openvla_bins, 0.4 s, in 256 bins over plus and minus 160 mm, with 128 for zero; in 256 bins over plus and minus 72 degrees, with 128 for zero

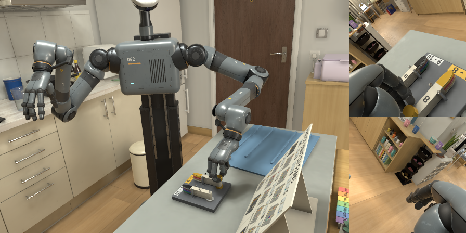R -449 -22 949, 8 93 35, -9 35 -93, 96, tips 17 -13 122, 29 106 123, 6 107 125, -18 107 121. L 156 208 954, 8 93 35, 69 -30 66, 19, tips 16 -29 123, 25 -64 124, 6 -64 124, -14 -43 56. Base. Camera 596, -7 -94 -34

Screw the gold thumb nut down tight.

128 128 128 128 128 128 255 128 128 128 128 128 128 128 128 128 128 128 128 126 127 128 123 62 104 80 128 133 128 129 123 128 128 122 128 128 129 132 128 128 128
